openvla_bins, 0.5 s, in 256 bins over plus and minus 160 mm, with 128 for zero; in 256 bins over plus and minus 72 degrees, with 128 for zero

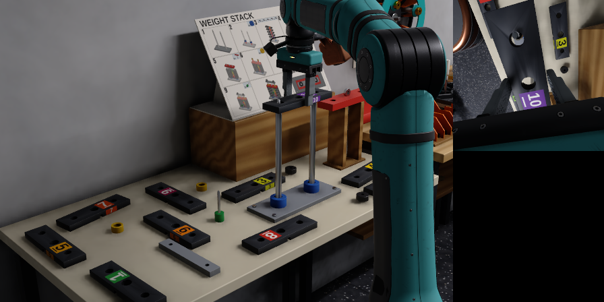R 179 -132 1569, 1 94 34, -66 -25 71, 60. Camera 719, -3 -94 -35

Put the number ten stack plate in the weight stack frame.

150 117 145 97 117 160 157
